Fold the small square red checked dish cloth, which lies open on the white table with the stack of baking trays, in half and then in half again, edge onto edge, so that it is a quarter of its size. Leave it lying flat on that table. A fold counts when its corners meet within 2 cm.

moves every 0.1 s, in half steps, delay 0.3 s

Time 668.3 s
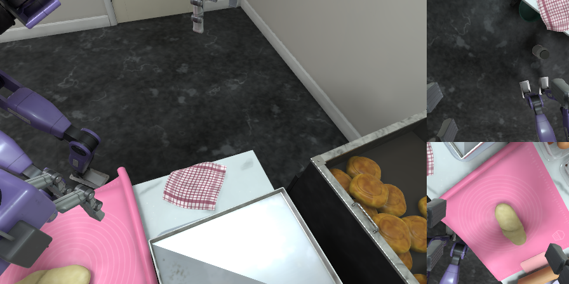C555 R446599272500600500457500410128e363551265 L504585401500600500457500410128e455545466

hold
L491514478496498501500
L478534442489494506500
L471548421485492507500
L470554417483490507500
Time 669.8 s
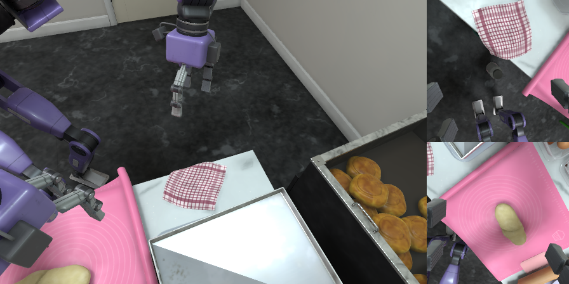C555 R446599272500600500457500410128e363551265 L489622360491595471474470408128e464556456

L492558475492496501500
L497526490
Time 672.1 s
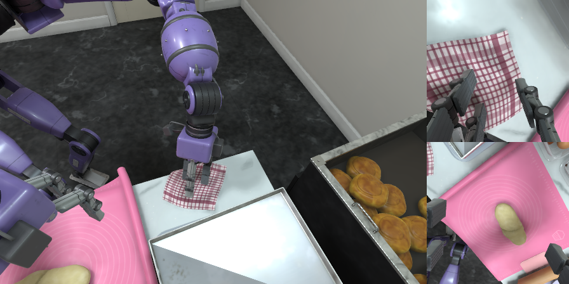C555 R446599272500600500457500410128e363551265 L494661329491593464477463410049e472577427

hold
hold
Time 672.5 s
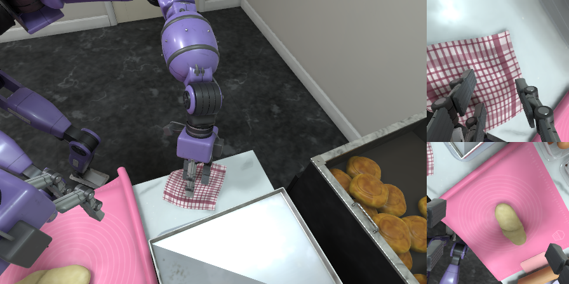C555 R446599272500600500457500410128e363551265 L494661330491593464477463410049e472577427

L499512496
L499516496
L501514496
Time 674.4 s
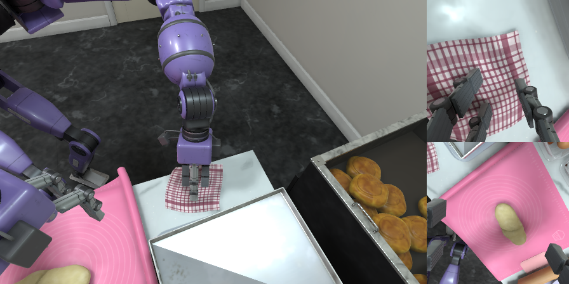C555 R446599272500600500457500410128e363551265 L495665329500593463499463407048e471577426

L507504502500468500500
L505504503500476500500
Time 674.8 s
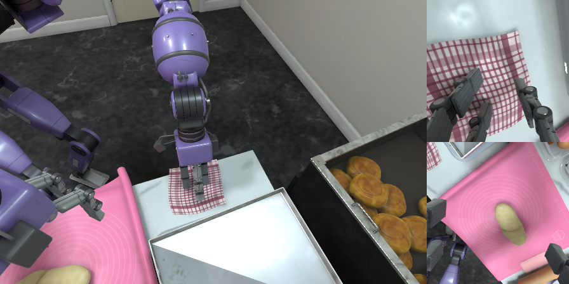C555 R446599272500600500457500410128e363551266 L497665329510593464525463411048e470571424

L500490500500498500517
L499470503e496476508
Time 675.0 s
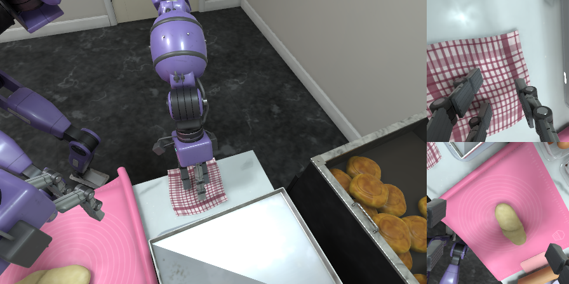C555 R446599272500600500457500410128e363551266 L497665329512593464530462412048e470570424

L497454509497500499532
L486456528488500495500
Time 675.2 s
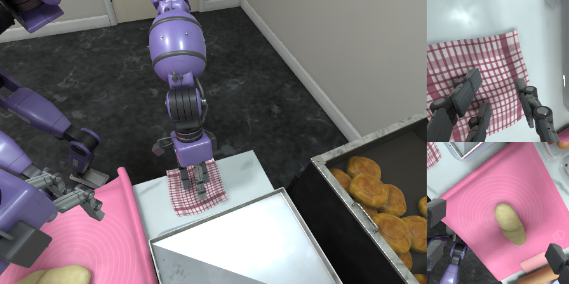C555 R446599272500600500457500410128e363551266 L497664329513593465532463413048e470569424

L476468550481500493524
L470478564477502493500
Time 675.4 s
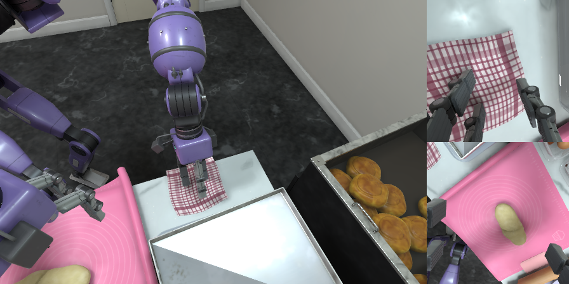C555 R446600272500600500457500410128e363551265 L497660329513592464532462413058e470568425

L469484560477502493500
L476492537484502497500e490494560
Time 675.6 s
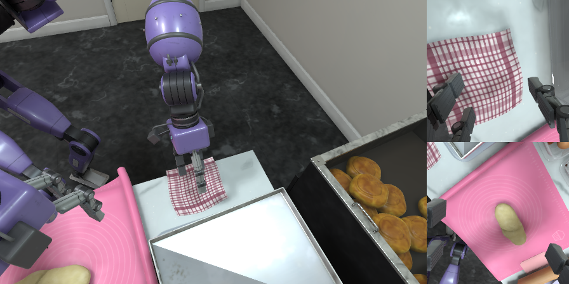C555 R446599272500600500457500410128e363551265 L494655335516589457530455416089e469563435

hold
hold
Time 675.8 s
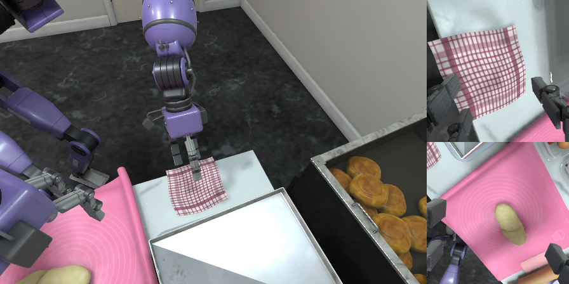C555 R446599272500600500457500410128e363551265 L491653341518585451529448419090e468562441

hold
hold
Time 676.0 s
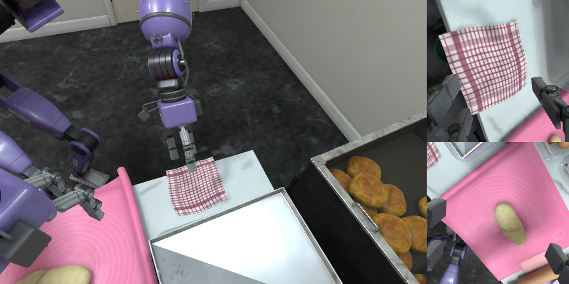C555 R446599272500600500457500410128e363551265 L489653344519583447527444422090e467561449

hold
hold
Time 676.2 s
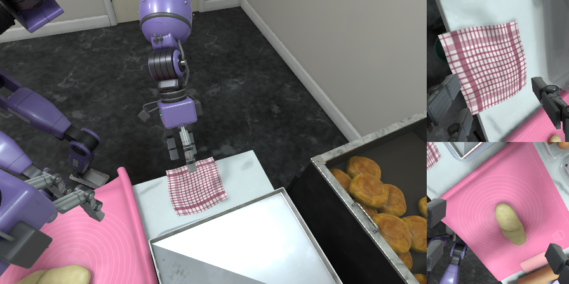C555 R446600272500600500457500410128e363551265 L489653343518583447528444422090e467561449

L499498498
hold
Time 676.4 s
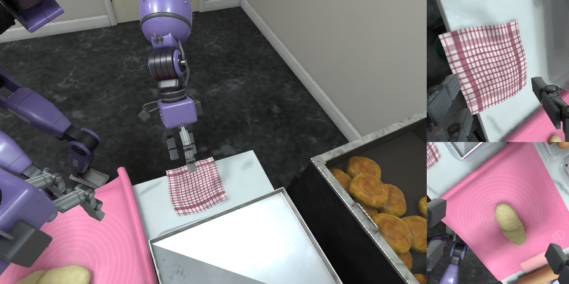C555 R446599272500600500457500410128e363551265 L489653343518583447528444422090e467561449

hold
hold
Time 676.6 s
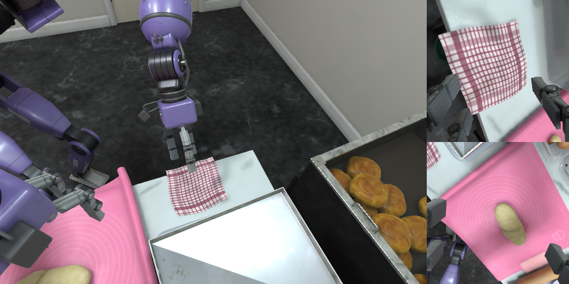C555 R446599272500600500457500410128e363551265 L489653343518583447528444422090e467561449

L503510522486498494486
L502520546472498490475
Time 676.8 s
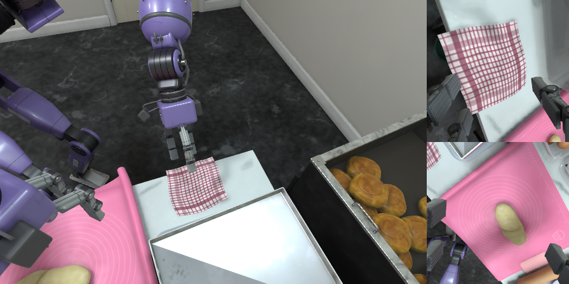C555 R446599272500600500457500410128e363551265 L489652343518583447528444422090e467561449

L498526553465500490500
L499526542465502488466
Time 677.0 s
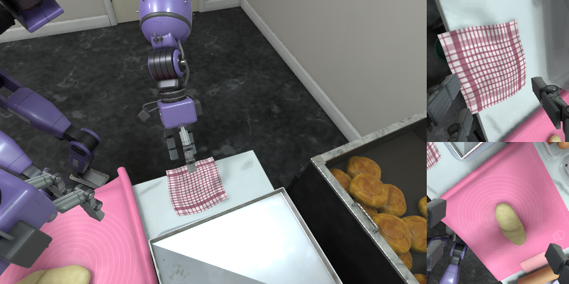C555 R446599272500600500457500410128e363551265 L489652343519582446527443423090e467561449

L497526530469500489500
L496524522474500491500
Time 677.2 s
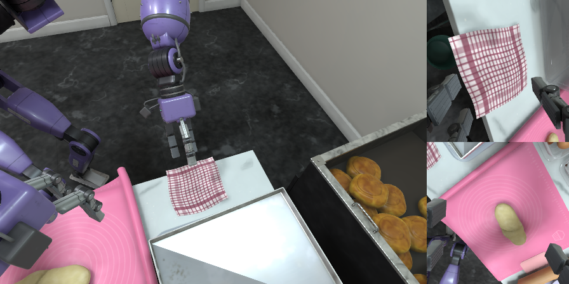C555 R446599272500600500457500410128e363551265 L489656350523572434524430433090e465570463

L497520518477500493483
L497520516477500493500e473576546
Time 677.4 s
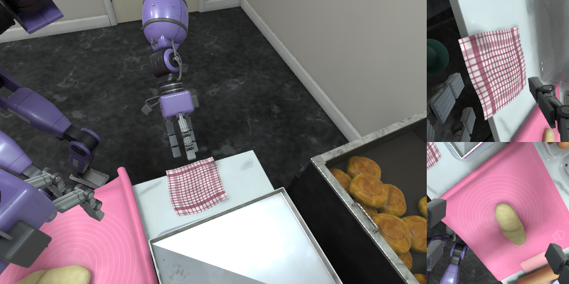C555 R446599272500600500457500410128e363551265 L489659354526562426521422441066e462580473

L495522510477500493500e471582541
L495522510479500492496e463594541
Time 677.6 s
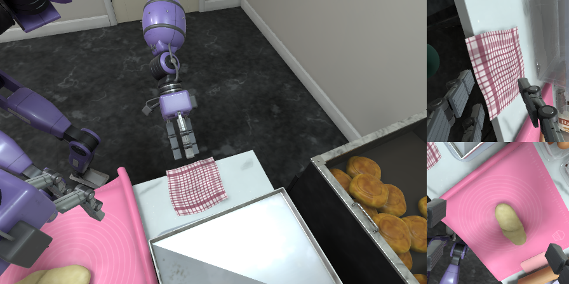C555 R446599272500600500457500410128e363551265 L488661356528555421519417448049e460588478

L496524508479500492500
L498522507476500491500
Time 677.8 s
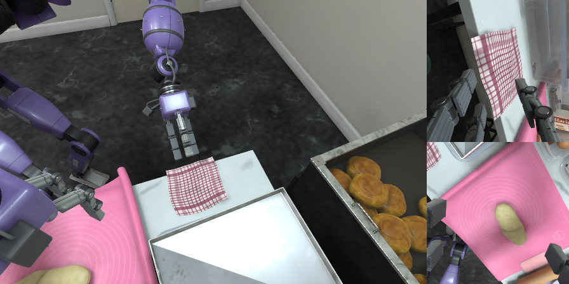C555 R446599272500600500457500410128e363551265 L488663357529547417516412455049e457597483

L498524507476500491500
L504526499474498491500
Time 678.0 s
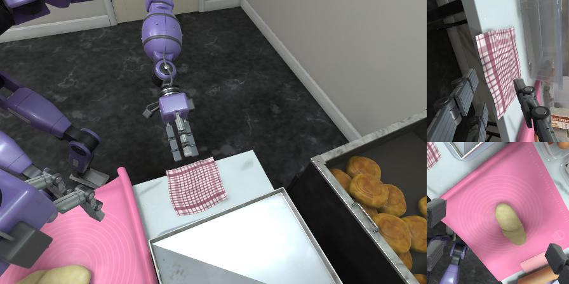C555 R446599272500600500457500410128e363551265 L488665358530542414514409460045e454602485

L509528482474498489496
L514520470481498493500
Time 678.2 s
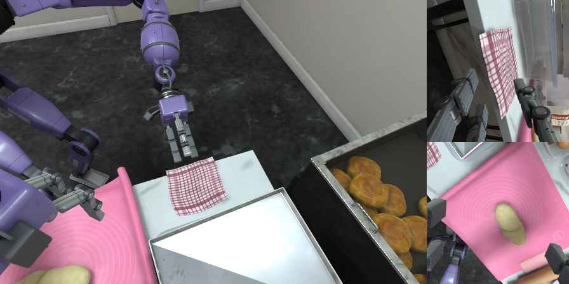C555 R446599272500600500457500410128e363551265 L487667358531533411511406468045e449614489

L515508462491498497490
L511498469
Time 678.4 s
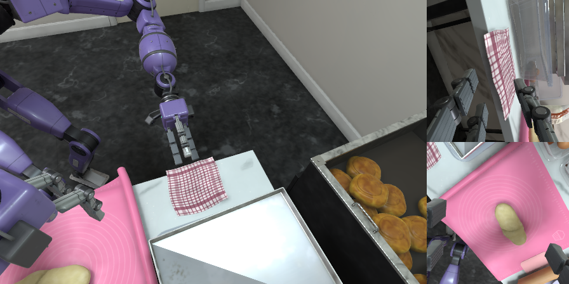C555 R446599272500600500457500410128e363551265 L488671357532521408507402480041e437636489

L503496484500500500485
hold
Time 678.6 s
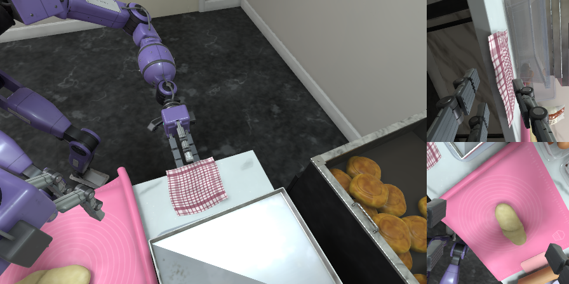C555 R446599272500600500457500410128e363551265 L489672354533518407506402483039e435640487

L499496498500500500483
L499498498
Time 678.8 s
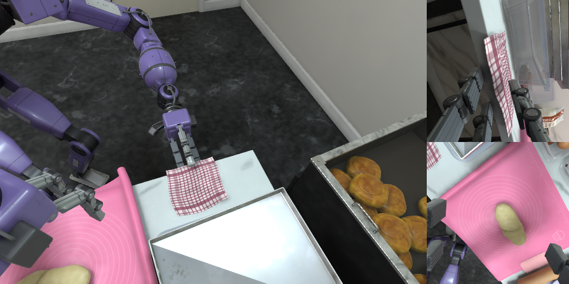C555 R446599272500600500457500410128e363551266 L490671351533517407506401484023e436642484

hold
L500502500
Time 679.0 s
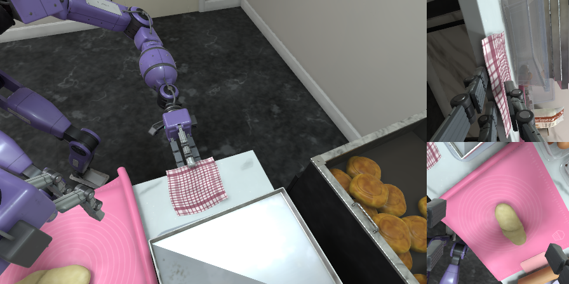C555 R446599272500600500457500410128e363551265 L490671351533517407506401484017e437642484

hold
hold
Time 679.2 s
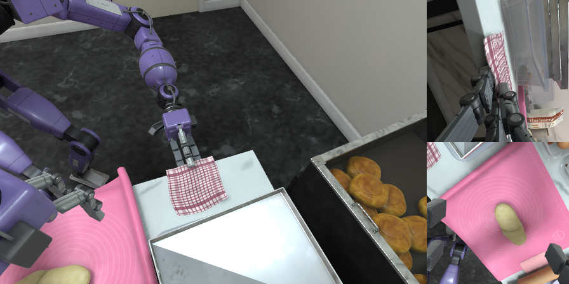C555 R446599272500600500457500410128e363551265 L490671351533517407506401484003e437642484

L497488497514500504500
L498476494526502509500
L504468492528500510500e593348483
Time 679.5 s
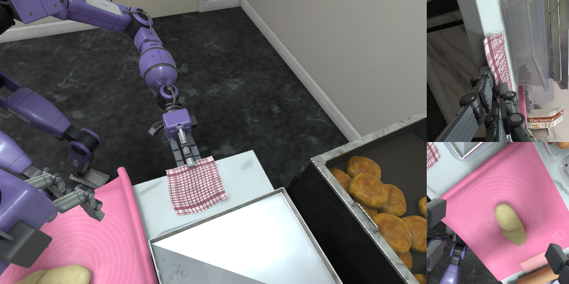C555 R446599272500600500457500410128e363551265 L490671351533517407505401484003e437642484

L507468489528500510500e574364470
L509466482526500509500e559382462
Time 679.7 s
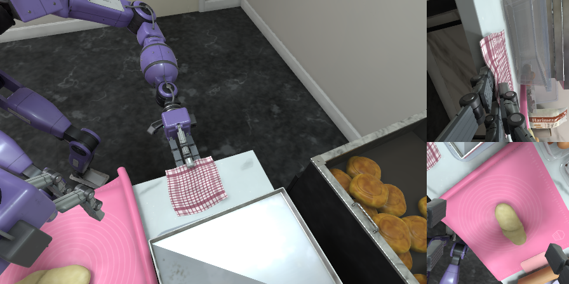C555 R446599272500600500457500410128e363551265 L490669351532523408507403478003e441637484

R500500500 L511462476521500508500e547400458
L511462469517502507500
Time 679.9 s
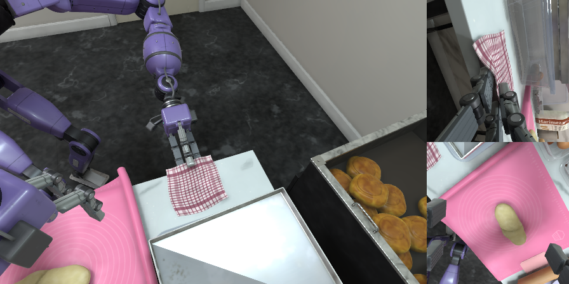C555 R446599272500600500457500410128e363551265 L491665349531537412512407466003e454614481

L512462465514502506500
L515464460516500505500
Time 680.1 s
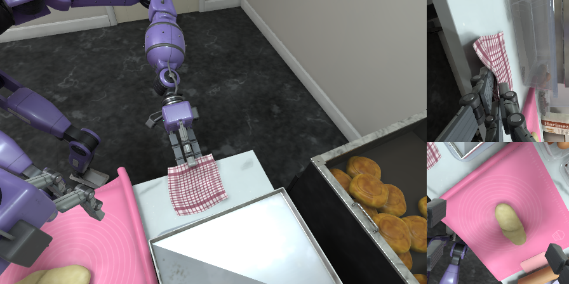C555 R446599272500600500457500410128e363551266 L492662347531543415514409460003e457608478

L513470460516500505500
L509480474511500503500
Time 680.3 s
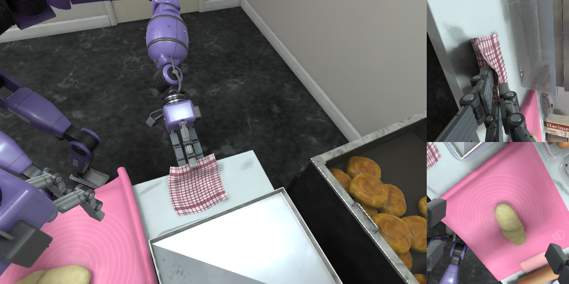C555 R446599272500600500457500410128e363551265 L493658344529548417516412455003e462599474

hold
hold
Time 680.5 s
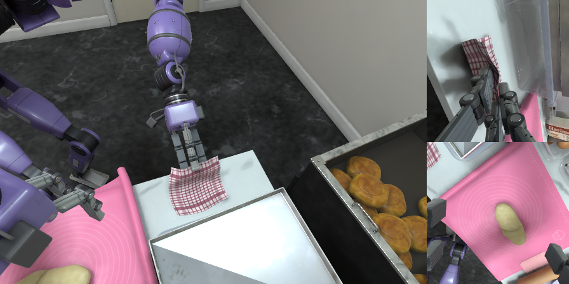C555 R446599272500600500457500410128e363551266 L495654338528555421518416448003e466587464

hold
hold
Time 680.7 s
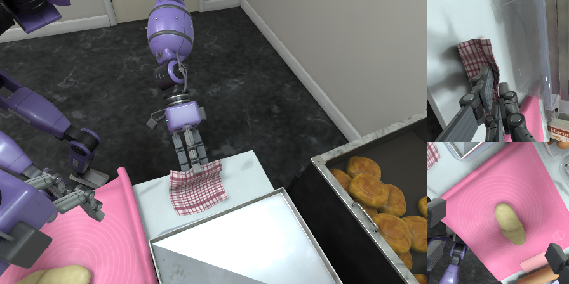C555 R446599272500600500457500410128e363551265 L495653337528557422519417447003e467585462

hold
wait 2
L506498479509500503500
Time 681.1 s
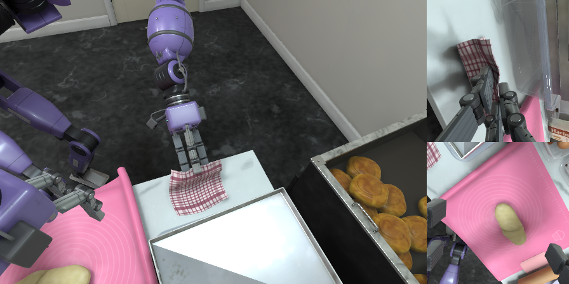C555 R446599272500600500457500410128e363551265 L495653337528556422519417447003e467585462

L511496463517500507500e516452432
L513500456521500508500e514440418
L513514460523500507500
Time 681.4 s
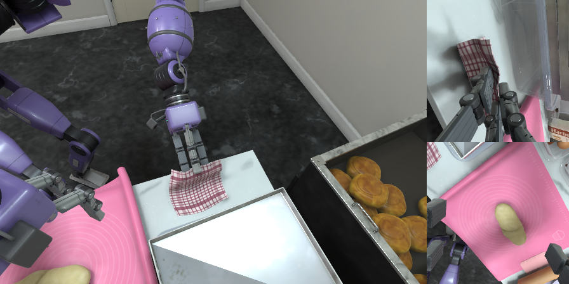C555 R446599272500600500457500410128e363551265 L495653337528557423519418446003e467585462

L514520464523500507500
L510530472526500509500
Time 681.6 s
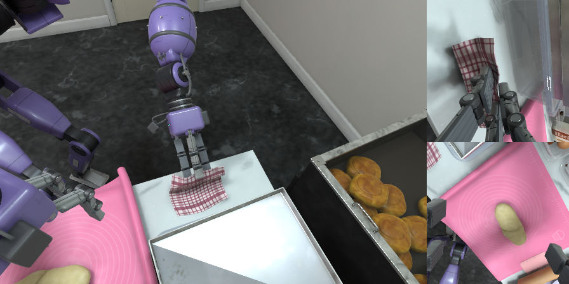C555 R446600272500600500457500410128e363551265 L497653331525565429522424439003e470576450

L509528481526500509500
L505526488526500509500
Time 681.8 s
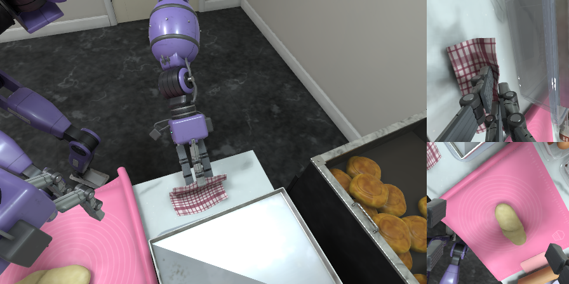C555 R446599272500600500457500410128e363551265 L499655327523572435524431432003e470571440

L502522493526498509500
L501518496523498507500
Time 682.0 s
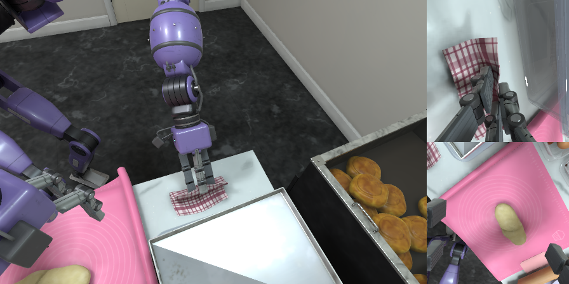C555 R446600272500600500457500410128e363551265 L500658325520579442526438426003e470569432

L499516498523500507500
L499512498521500506500
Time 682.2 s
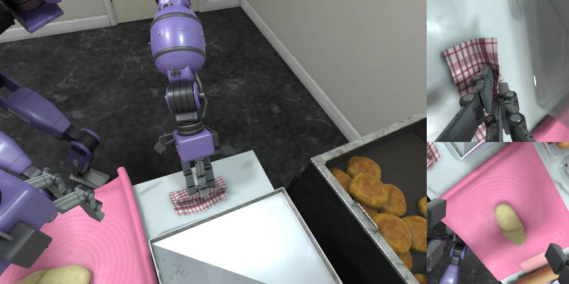C555 R446599272500600500457500410128e363551265 L500661324518585450528447420003e470569427

L499508498514500504500
L500506500509500503500
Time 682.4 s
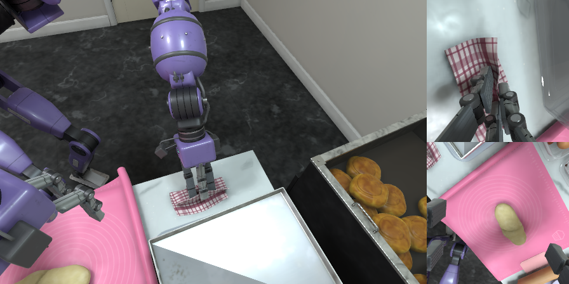C555 R446599272500600500457500410128e363551265 L500663324515589458530455416003e470570422

hold
hold
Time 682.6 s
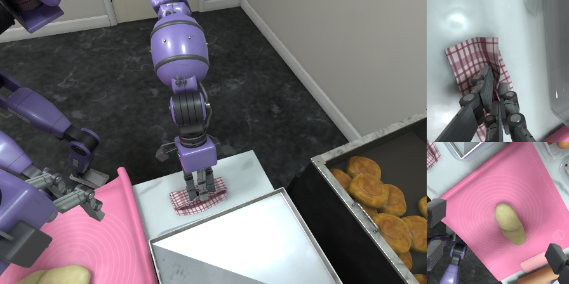C555 R446599272500600500457500410128e363551265 L500664323513592463530460413003e470571419

hold
hold
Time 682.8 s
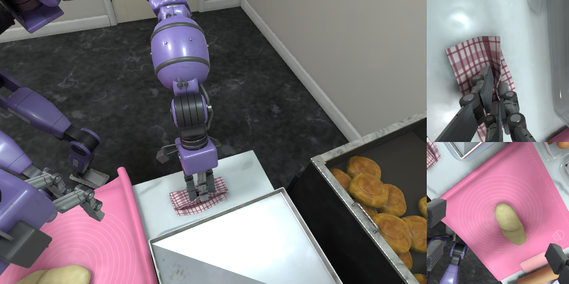C555 R446599272500600500457500410128e363551265 L500664323513593465531463413003e470571418

L501496496500500500516
L503494491500500500531
L505492488e497494484
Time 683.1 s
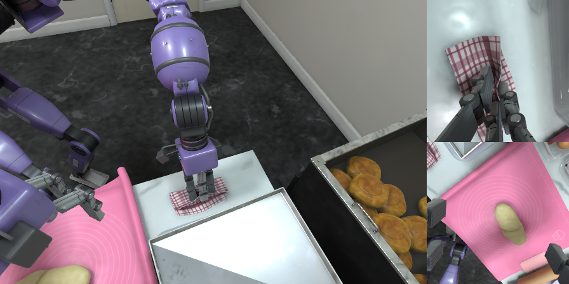C555 R446599272500600500457500410128e363551265 L500664323513593465531463413003e470571418

L507492487500500500540
L505488484500500500535
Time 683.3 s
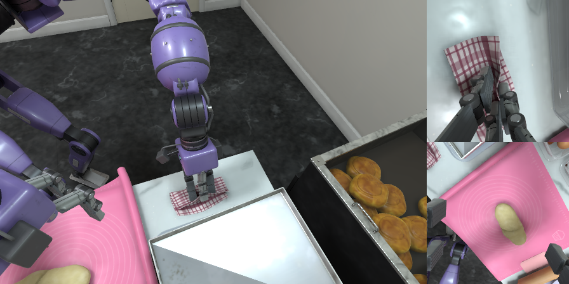C555 R446599272500600500457500410128e363551265 L500663322513593465531463413004e470571417

L505486482500500500523
L505472484
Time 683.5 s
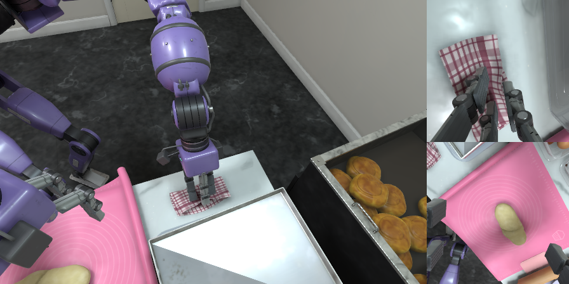C555 R446600272500600500457500410128e363551265 L501663321513593465531463413024e469571416

L504456486500500500515
L496444495
